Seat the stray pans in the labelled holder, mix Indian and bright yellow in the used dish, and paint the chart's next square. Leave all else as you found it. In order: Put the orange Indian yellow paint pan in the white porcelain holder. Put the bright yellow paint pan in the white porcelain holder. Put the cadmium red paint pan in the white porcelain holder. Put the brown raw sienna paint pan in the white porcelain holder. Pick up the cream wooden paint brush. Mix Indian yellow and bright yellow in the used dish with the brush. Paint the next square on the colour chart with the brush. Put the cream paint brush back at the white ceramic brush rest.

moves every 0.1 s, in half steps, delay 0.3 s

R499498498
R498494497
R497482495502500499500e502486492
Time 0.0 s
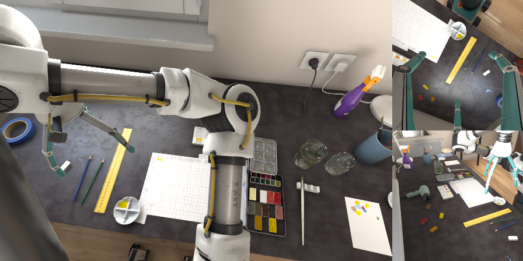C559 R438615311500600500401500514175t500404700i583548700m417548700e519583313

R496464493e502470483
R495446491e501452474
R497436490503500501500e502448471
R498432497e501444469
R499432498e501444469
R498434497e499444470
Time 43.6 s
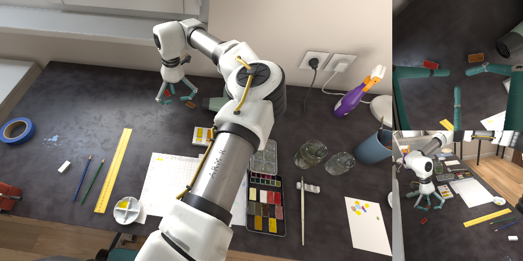C559 R479664390500600499538499408040t500474668i523513667m477513667e521573317

R485522518
R495518507499496498500
R499512503
hold
hold
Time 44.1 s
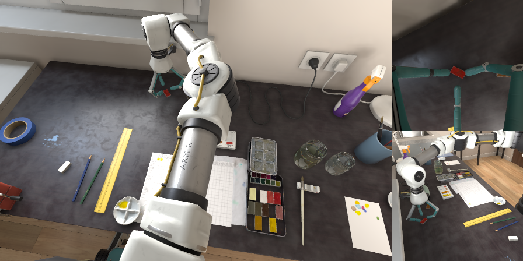C559 R470667402500600502549502413040t500474668i523513667m477513667e510578321

hold
hold
hold
R499508498
R499516498
R499524498
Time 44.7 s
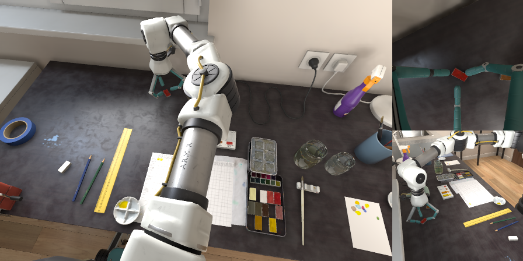C559 R470668402501600504550503413040t500474668i523513667m477513667e510578321

R501524497t500503500i498499500m502499500
R499518498t500508500i493496500m507496500
R496508498494500501500t500501500i499500500m501500500
R495496496t500503498i496498498m504498498
Rt500502500i498499500m502499500
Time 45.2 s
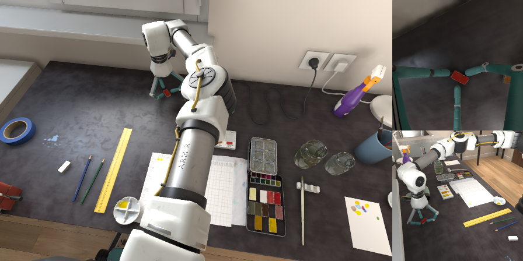C559 R470673403501600501550501413034t500477668i521512667m479512667e508581322

Rt500505501i496498501m504498501
Rt500504501i497498501
Rt500503500i497498500m504498500
Rt500503498i497498498m503498498
Rt500504497i495497497m505497497
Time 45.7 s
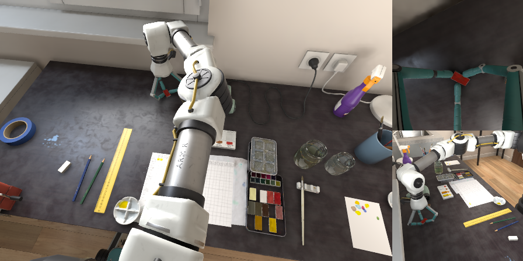C559 R470673402500600500550500413024t500482668i516509668m484509667e507582322

hold
Rt500502499
Rt500501500
hold
hold
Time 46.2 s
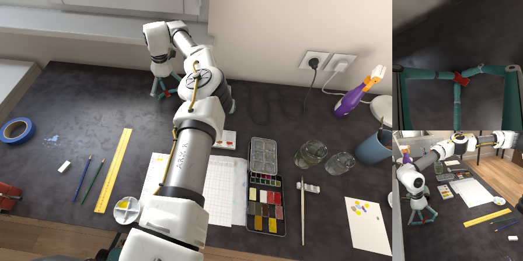C559 R470673402500600500550500413020t500486665i515508667m484508667e507582322

R501484497
R501468495
R508446491
R516430484502504499500
R537406472506510499500
R561388458512518497500e594414459
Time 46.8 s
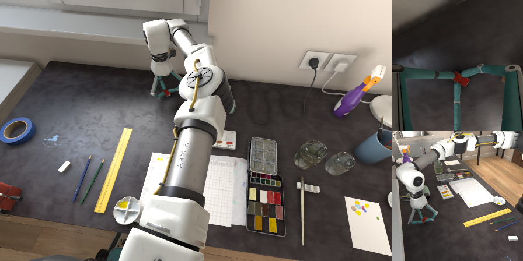C559 R470671401500600497550498414020t500486665i515507667m484508667e507581322

R497498488497498499500
hold
hold
R496500498500500500500
hold
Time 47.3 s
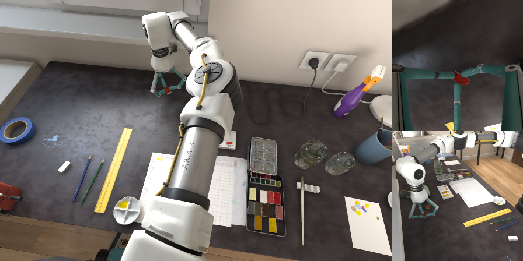C559 R472668398500600496550496413019t500486665i515507667m484508667e510578321

R499498498
R501496486503502501500
R503492468504504500500
R505484453507506500500
R510478446507506500500
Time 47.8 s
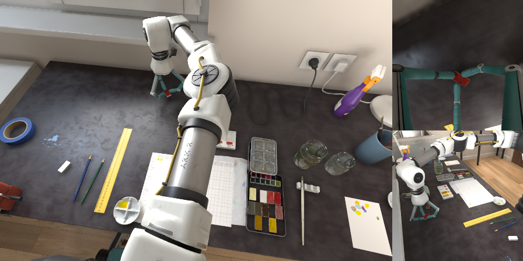C559 R471668398500600496549496413019t500486665i515507667m484508667e510578321

R526458446507506500500
R545438446504506500500
R569438444503512498500
R588456433503522498500
R602478425505530497500
